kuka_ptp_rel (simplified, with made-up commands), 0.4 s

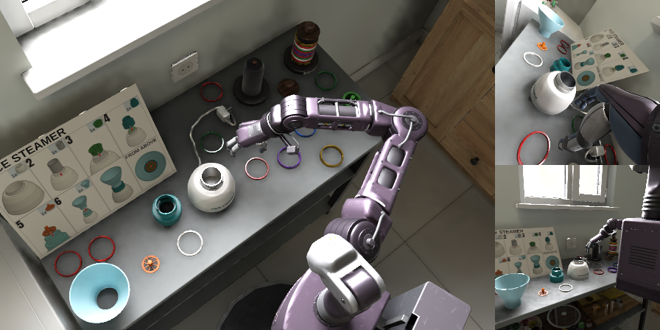R joints 121 92 -118 124 94 -56 -8, 396 -290 135, 3 -2 -100, 78 63 1, 63, tips 13 1 105, 20 77 106, 5 77 106, -8 34 55, -18 33 50. Torso joints 611. Base. Camera 167 222 1306, 16 -37 -91, -84 -53 7

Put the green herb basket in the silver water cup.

PTP_REL {A1 3.88, A2 14.86, A3 2.34, A4 -4.47, A5 -2.51, A6 -8.79, A7 -4.68}
GRIP(62.5)
